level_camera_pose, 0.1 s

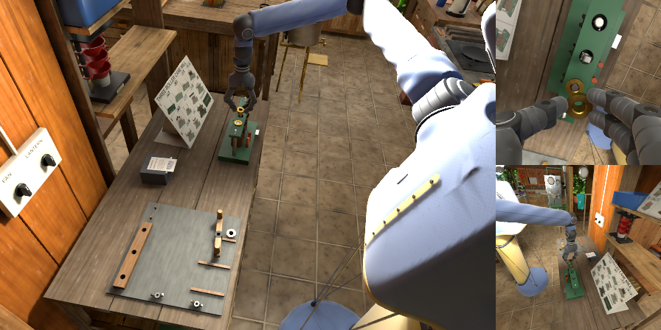R 28 851 1149, 2 100 -4, 99 -2 12, 24, tips 0 -25 176, 15 20 177, -15 23 178. Base. Camera 1116, 5 73 69, 100 -7 0
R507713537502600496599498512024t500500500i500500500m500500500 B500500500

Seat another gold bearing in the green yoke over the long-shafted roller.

R507711548502600497599498511009t500519492i500488496m500482494
